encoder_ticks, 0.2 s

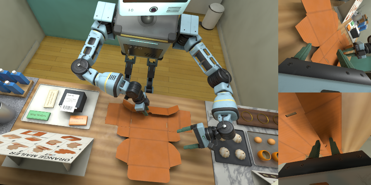R joints 106 16 -86 96 -106 64 -9, 503 76 42, 15 45 -88, -99 4 -14, 30. L joints 103 43 -67 55 -56 75 -37, 663 274 117, 16 -78 -60, -70 -52 49, 85. Torso joints 379. Base. Camera 874 2 898, -50 1 -86, -12 99 8
3257,2224,1075,3135,844,2781,1942,30,3222,2538,1290,2675,1412,2906,1631,85,379,0,0,2048

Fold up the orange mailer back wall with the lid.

3238,2214,1052,3113,817,2769,1941,31,3226,2493,1294,2564,1438,2875,1757,85,378,0,0,2048
